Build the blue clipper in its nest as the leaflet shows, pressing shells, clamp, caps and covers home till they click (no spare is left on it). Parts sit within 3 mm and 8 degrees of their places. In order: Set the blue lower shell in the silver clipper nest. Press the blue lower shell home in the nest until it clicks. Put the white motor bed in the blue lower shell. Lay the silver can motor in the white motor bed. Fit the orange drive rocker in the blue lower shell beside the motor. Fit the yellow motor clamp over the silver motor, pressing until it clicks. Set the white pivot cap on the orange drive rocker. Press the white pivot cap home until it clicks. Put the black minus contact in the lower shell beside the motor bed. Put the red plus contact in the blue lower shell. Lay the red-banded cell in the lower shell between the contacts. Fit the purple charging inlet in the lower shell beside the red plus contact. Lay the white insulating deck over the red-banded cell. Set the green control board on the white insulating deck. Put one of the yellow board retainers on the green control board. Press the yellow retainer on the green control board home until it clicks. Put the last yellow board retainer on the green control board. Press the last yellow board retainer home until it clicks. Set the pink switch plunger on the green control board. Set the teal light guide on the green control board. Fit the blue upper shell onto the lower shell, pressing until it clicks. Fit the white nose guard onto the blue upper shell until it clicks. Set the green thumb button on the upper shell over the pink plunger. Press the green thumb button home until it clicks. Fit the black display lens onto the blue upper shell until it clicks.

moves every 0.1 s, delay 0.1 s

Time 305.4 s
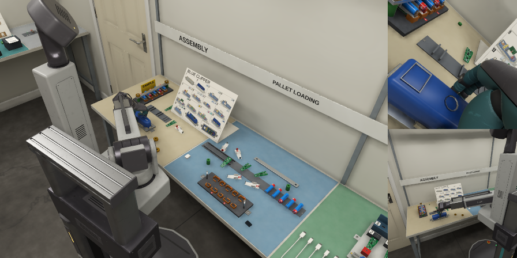C540 R420802635504600501574497567042t515519621i523576623m507576623r492529564l483531557e407747591

R502500500
hold
hold
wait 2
R501500500500500500500
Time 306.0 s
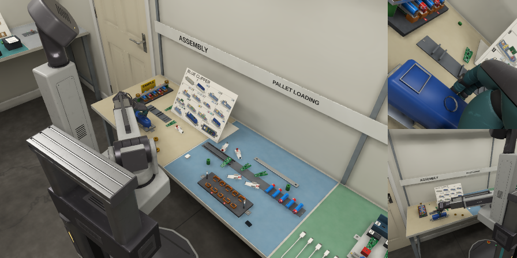C540 R420802635503600500574497567042t515519621i523576623m507576623r492529564l483531557e407746590

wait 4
R501500500500500500500
hold
hold
hold
Rt504535488i498481497m499482495
Rt500506499i500497500m500497499r500500499
Rt500499500i500501500m500501500r500500499
Rr499500500
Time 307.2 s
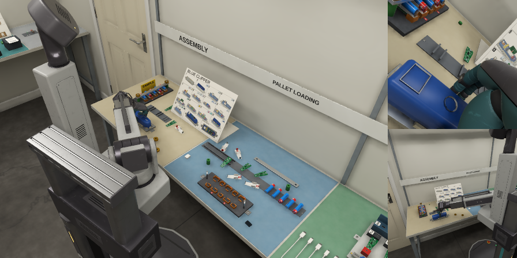C540 R420801635503600500574498567044t515518622i524577623m507577623r492529564l483531557e407746591

Rt500499500i499500500m500500499r499500500
Ri499500500m500500499r500500499
Rt500497500i500503500m500503500r501500500
Rt500492500i500507500m500508501r500500503l500500502
Rt500492500i501511499m500511500r499502506l500500509
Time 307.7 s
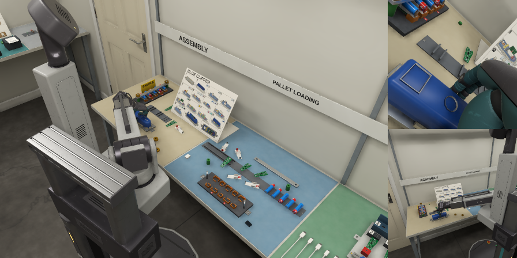C540 R420802635503600500574498567050t514515622i523580623m507580622r493528565l483531557e407746590

Ri500507500m500508500r499502508l500500506
Rt500498500i500502500m500502500r499501505l500501509
Rt501500500i500498500r500501503
Rm500497500r500501503l500501506
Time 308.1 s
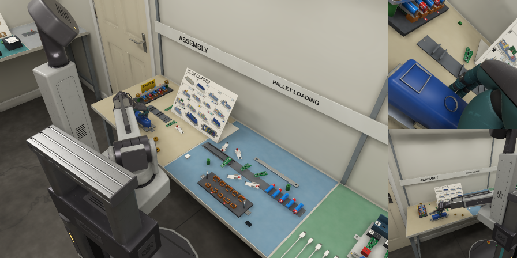C540 R420802635503600500574498567065t514508622i523588623m507589623r492530573l483531565e407746590

Rr500501503
hold
Rr500500502l500501502
hold
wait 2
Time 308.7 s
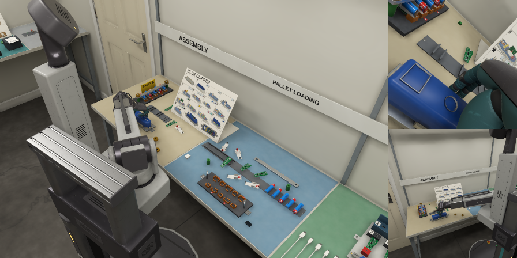C540 R420802635503600500574498567063t515508622i524586623m507586623r492531578l482532570e407746590

R501500500501500499500
hold
hold
R501491500
R501482499
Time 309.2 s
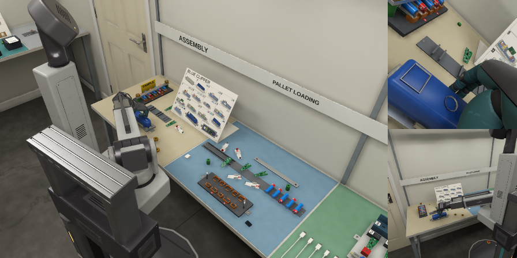C540 R420801635504600501574496567063t515508622i524586623m507586623r492531578l482532570e407745590

R502471497
R503466494
R506470485500501500500
R508482475500502500500
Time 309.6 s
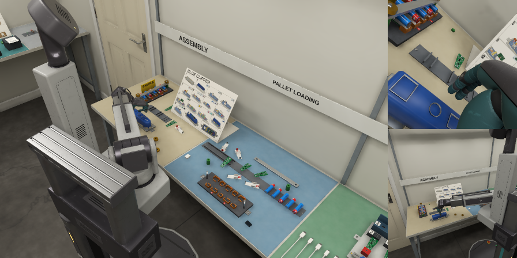C540 R420789633504600501574496567063t515508622i524586623m507586623r492531578l482532570e408735586

R511495463
R513505458500499500500
R512510464
R508510476499499500500
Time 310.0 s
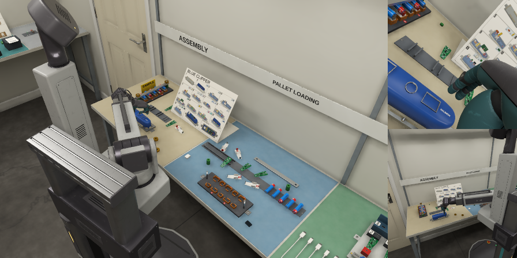C540 R424787620504600501575496566063t515508622i524586623m507586623r492531578l482532570e411734574

R504506489
hold
hold
hold
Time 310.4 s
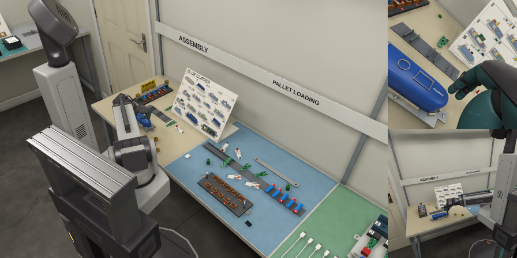C540 R426790613504600501574496567063t515508622i524586623m507586623r492531578l482532570e413736568

Ri500501500
Rt499496501i498505500m499489498
Rt499489501i495511498m498471489
Rt500484500i494514496m499459476
Rt500486499i494512496m500463469
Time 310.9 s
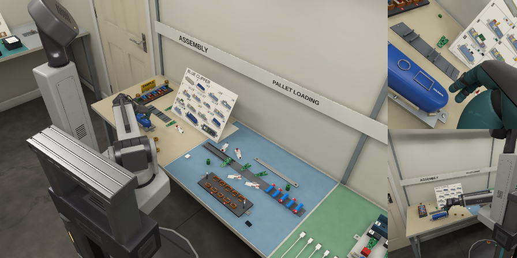C540 R426790613504600501574496567064t514502623i520594622m505567617r492531578l482532570e413736568

Rm501478476
Rm501491487
Rm501497494
hold
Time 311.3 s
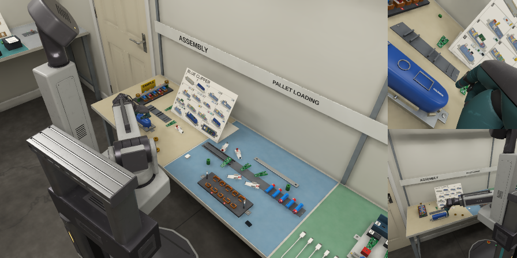C540 R426790613504600501574496567065t515491622i516603619m506537589r492531578l482532570e413736568

B500501500
B499506500
B499512500
B498519500
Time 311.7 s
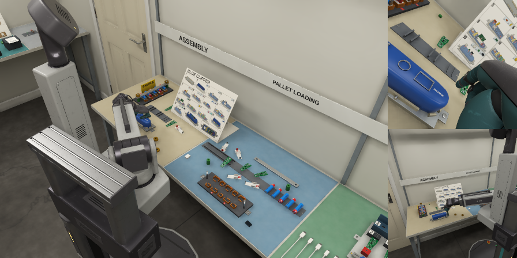C540 R425790614504600501574497567064t515491622i516603619m507537587r492531578l482532570e411736570

B497526500
B496532500
B496537500
B496542501
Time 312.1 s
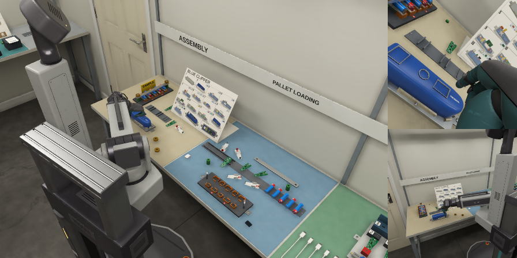C540 R415790620504600501574496567064t515491622i516603619m507537587r492531578l482532570e400736576

B495546501
B495551500
B495554500
B494557500
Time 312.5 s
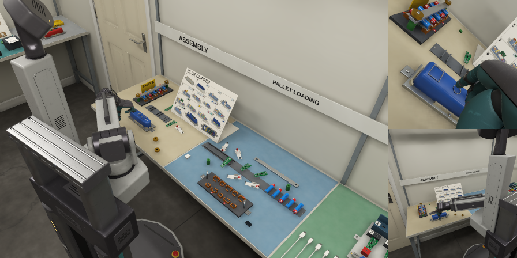C540 R397790630504600501574496567064t515491622i516603619m507537587r492531578l482532570e381736587

B493558500
B493560501
B494560501
B494560500
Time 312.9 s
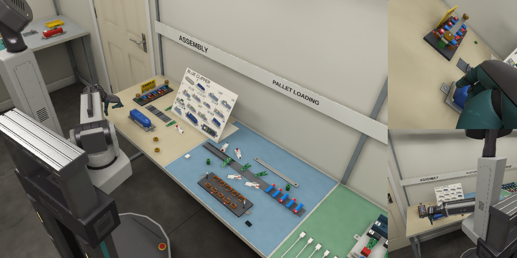C540 R375790643504600501574496567064t515491622i516603619m507537587r492531578l482532570e359736600

B494559500
B494557501
B494554501
Rt500499500 B494551500
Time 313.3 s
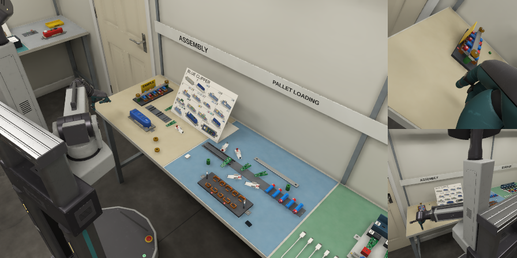C540 R353790656504600501574496567064t515491622i516603619m507537587r492531578l482532570e338736612

B495547500
B496543500
B496538500
B497532500
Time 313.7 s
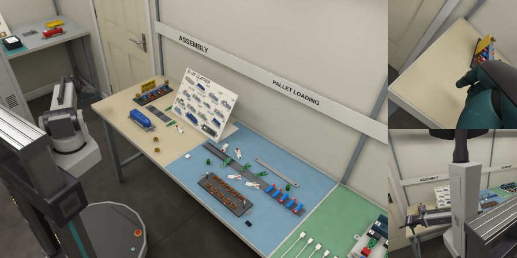C540 R337790666504600501574496567065t515490622i516603619m507537587r492531578l482532570e322736621

B497526500
B498519500
B498513500
B499507500
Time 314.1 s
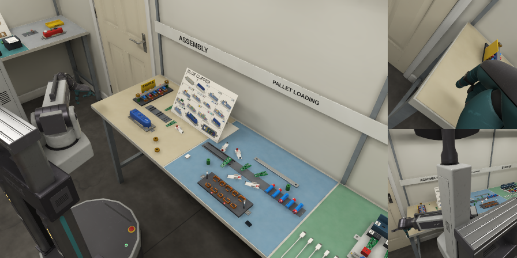C540 R328790670504600501574496567065t515490622i516603619m507537587r492531578l482532570e316736625

hold
hold
R502490500t500502500i500499500
R503478501500501500500t501505500i500496501
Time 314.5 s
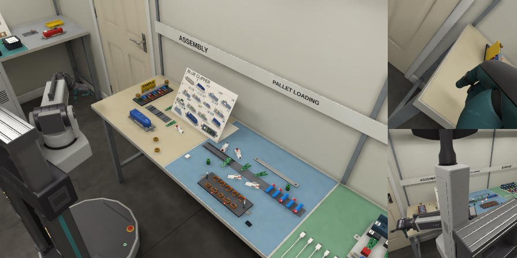C540 R327789671504600501574496567065t515490622i516603619m507537587r492531578l482532570e314735626

R508463501499504500500t501508500i500493502
R515451501498507501500t500510500i499491502
R525445501496511501500t499510499i499491502
R535444501495516502500t500511494i500490496
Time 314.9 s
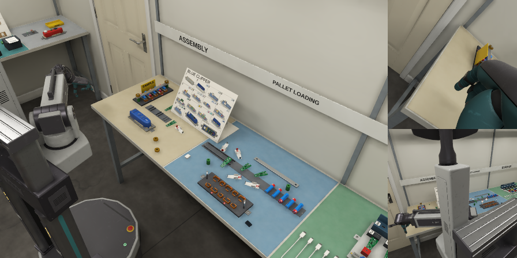C540 R330775671504600499577498563054t516498622i515597620m507537587r492531578l482532570e316724627

R543450499494520503500t500511488i500489491
R550455498494522503500t501509487i501489485
R555462496494524503500t501509490i501490488
R558468493494525504500t501510493i502490492
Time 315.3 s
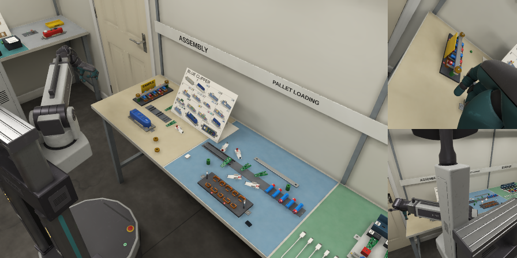C540 R349752671497599490593506537031t516513610i515581610m507537587r492531578l482532570e331702639

R561473489494525504500t501511495i501490497
R563478486495524504500t500505498i500497498m500500499r500500499
R564483483496523504500t501514496i502488495m500499496r500499497l501500498
R565488479496523504500t500501499i500498500m499500500r500500499l500500501
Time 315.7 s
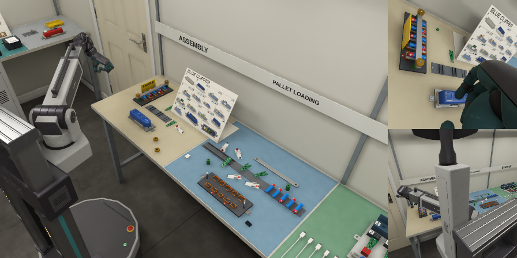C540 R374741667486598486599514501016t517523604i517572605m507536587r492531578l482532570e355692646

R564493474497521504500t500502499i500497500l500500501
R564496470498519503500t501509497i501490497m500499498r500499497l501500499
R562499467499517502500t500499501i499502501m500500501r499500500l500500501
R561503464500516502500i499504502
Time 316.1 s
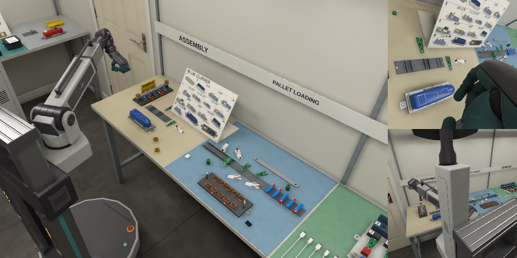C540 R400738656476596488594520472003t517532602i518563603m506536585r492531577l482532569e380689642

R559506460500515501500t500493502
R557508458501513500500
R555510456501512499500
R554512454501511498500
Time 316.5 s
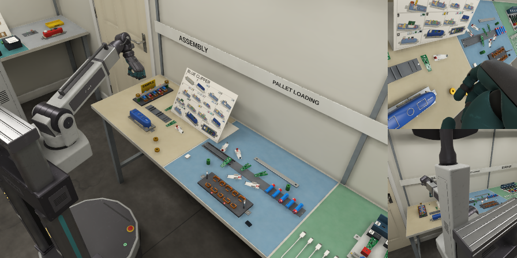C540 R424740640472596495586523454012t517526604i517570605m506536587r491531578l481532570e403691630

R551514453501510497500
R549515451501509496500
R547516449501508496500
R545516448501507495500
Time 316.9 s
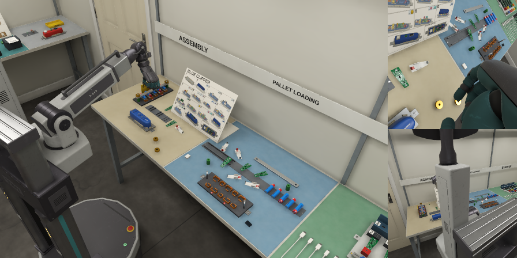C540 R445746621475597501579521443012t518526604i517570605m506536587r491531578l481532570e419696614

R542517446501507493500
R540517445501507492500
R538519443502506492500
R535520443502505491500
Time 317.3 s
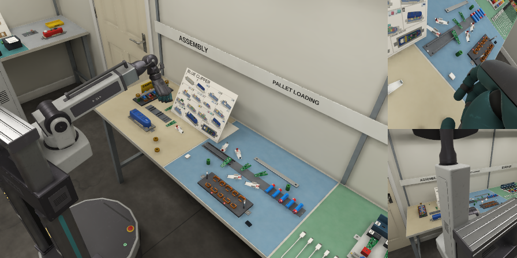C540 R463753599483598506575517436012t517526604i517570605m506536587r491531578l481532570e430703595

R532522442501505490500
R529525443501505489500
R526531445501505489500
R523538447501504489500
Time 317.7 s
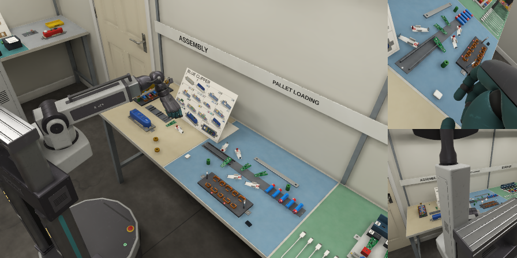C540 R477762576497599511572510431012t517526604i517570605m506536587r491531578l481532570e434713575

R519546454500503490500
R515553462500503491500
R510557473500502493500
R506556483500501496500
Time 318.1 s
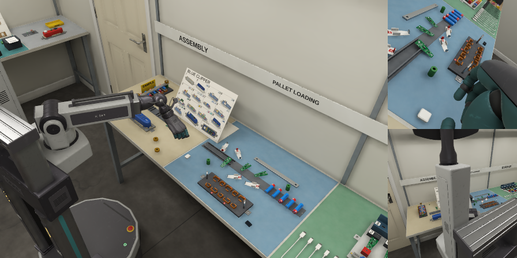C540 R485782558509599512569502428012t517526604i517570606m506536587r491531578l481532570e435732562

R503545491499501498500
R501531497
R500516500
hold
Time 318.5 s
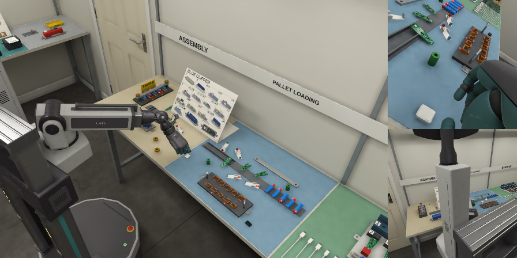C540 R487799554512599512569500427012t517526604i517570606m506536587r491531578l481532570e436744560

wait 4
R500500501
hold
hold
R500500501
hold
R501501501
R504507503
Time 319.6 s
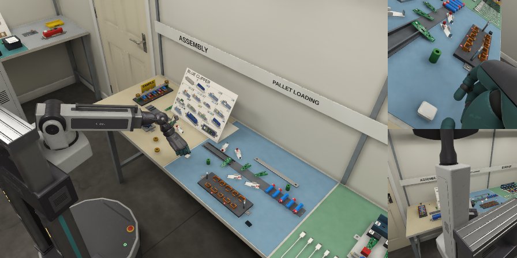C540 R486799554512599512569500427012t517526604i517570606m506536587r491531578l481532570e435744560

R507514505
R512519507500500499500
R515522509
R512520507
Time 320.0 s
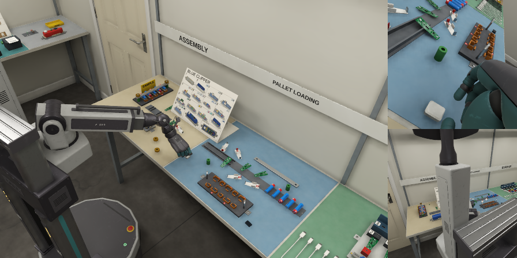C540 R490805557513598512569500427012t517526604i517570606m506536587r491531578l481532570e440751563

R505517503t500502500i500498500
R501509501i500498499m500500499r500500499l501500499
Rt500501500i500498500m500501500r501500500l501501500
Rm500501500
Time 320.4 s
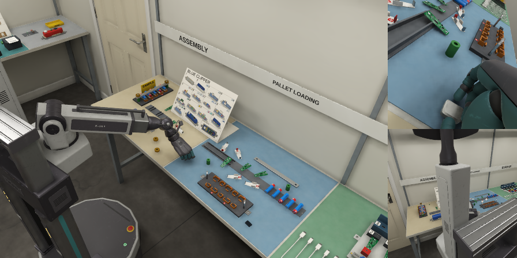C540 R492811558513598512569500427010t517527604i517568605m506536586r491531578l482532570e441754564

Rt500501499i500498499m500499499r500499498l501500499
Rt500501500i500499500m500500501r499500500l500500501
Rm500500501
Rt500501500i500498500m500500499r500500498l501500500
Rt500501500i500499500m500501500r501500500l501500501
Rt500504500i501495499m500500501
Rt500504500i501495499m500500501
Rt500504500i501495499r499500500
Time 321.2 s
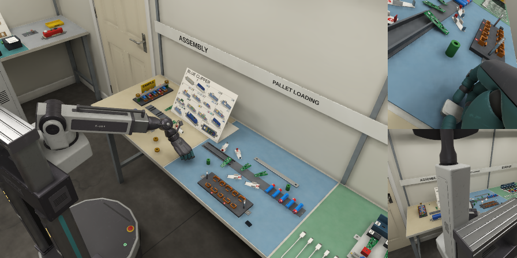C540 R492811558513598512569500427004t517531604i518563605m506536587r492531578l482532571e441754564

Ri500495499
Rt500499499i500499499m500500499r500500498l500500499
Rm500499497r500499497l501500498
Rt500501499i500498499m500499496r500499496l501500497
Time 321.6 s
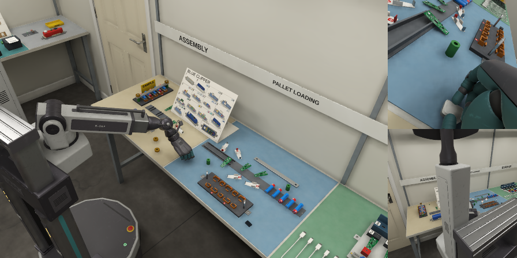C540 R492811558513598512569500427004t517530604i518562604m506536586r491531577l482532570e441754564

Rm500499496r500499496
Rl501500498
Rr500500497
R501499500
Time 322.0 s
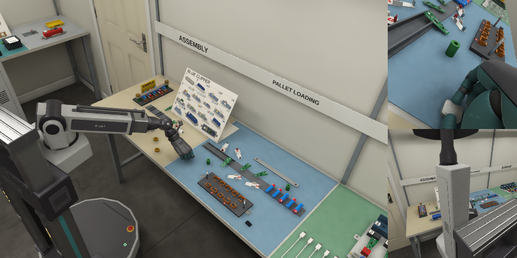C540 R492811558513598512569500427002t517531604i518562604m506535582r492530574l482531567e441754564

R501491500m500499499
R500480501
R499463503
R498450506500501500500
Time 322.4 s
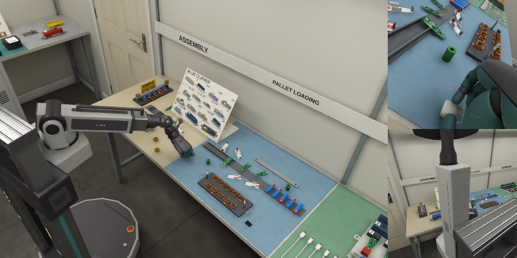C540 R492802558513598512569500427002t517531604i518562605m506534581r492531574l482531566e440747564

R495442513
R491440521500502500500
R485443531500503500500
R481449539500504500500
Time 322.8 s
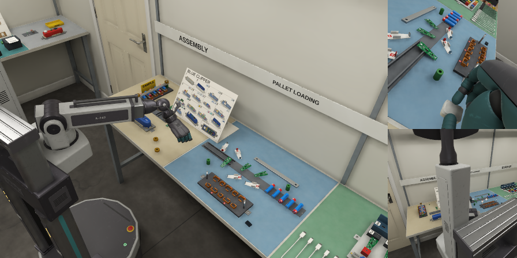C540 R488781564513598512567500426002t517531604i518562605m506534581r492531574l482531566e438732567

R476459547500504500500
R472469552501505501500
R468478556501505501500
R466485558500505500500
